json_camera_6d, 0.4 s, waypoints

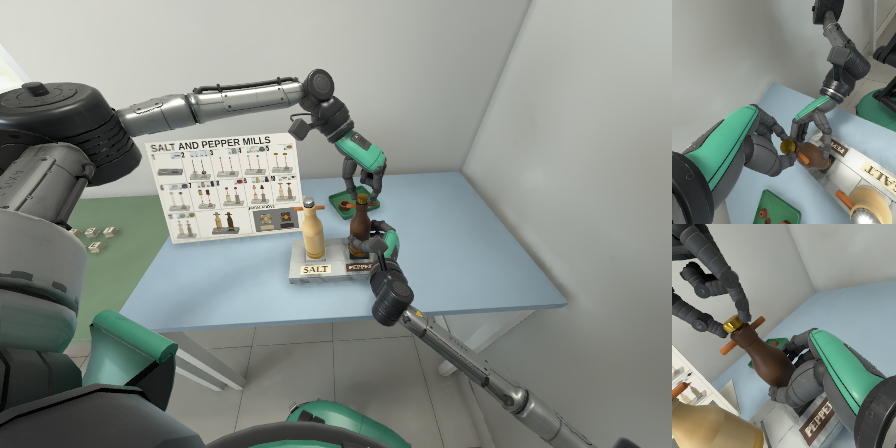R 68 19 570, -55 -27 79, 79 -48 38, 46, tips 15 14 124, 21 76 125, 5 75 125, -13 72 122, -28 90 109. L 59 -61 496, 3 71 70, -93 -24 29, 10, tips 15 -29 124, 16 -63 126, 7 -45 62, -10 -42 56, -22 -42 51. Base. Head 21 40. Camera 529, -3 -71 -70
{"right": {"position": [0.068, 0.019, 0.570], "rotation": [-0.279, -0.836, -0.473, 0.790, -0.479, 0.381], "gripper": 0.046, "thumb": [0.015, 0.014, 0.124], "index": [0.021, 0.076, 0.125], "middle": [0.005, 0.075, 0.125], "ring": [-0.013, 0.072, 0.122], "little": [-0.028, 0.090, 0.109]}, "left": {"position": [0.059, -0.061, 0.496], "rotation": [-0.374, 0.657, -0.655, -0.927, -0.243, 0.286], "gripper": 0.010, "thumb": [0.015, -0.029, 0.124], "index": [0.016, -0.063, 0.126], "middle": [0.007, -0.045, 0.062], "ring": [-0.010, -0.042, 0.056], "little": [-0.022, -0.042, 0.051]}, "base": [0.000, 0.000, 0.000], "head": [0.373, 0.701]}

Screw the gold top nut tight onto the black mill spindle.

{"right": {"position": [0.068, 0.020, 0.571], "rotation": [-0.281, -0.841, -0.463, 0.790, -0.477, 0.386], "gripper": 0.032, "thumb": [0.012, 0.032, 0.121], "index": [0.021, 0.065, 0.123], "middle": [0.004, 0.070, 0.124], "ring": [-0.013, 0.070, 0.122], "little": [-0.028, 0.090, 0.109]}, "left": {"position": [0.059, -0.061, 0.496], "rotation": [-0.965, 0.202, -0.170, -0.263, -0.671, 0.693], "gripper": 0.000, "thumb": [0.016, -0.046, 0.119], "index": [0.017, -0.049, 0.121], "middle": [0.007, -0.045, 0.063], "ring": [-0.010, -0.042, 0.056], "little": [-0.021, -0.040, 0.052]}, "base": [0.000, 0.000, 0.000], "head": [0.361, 0.698]}
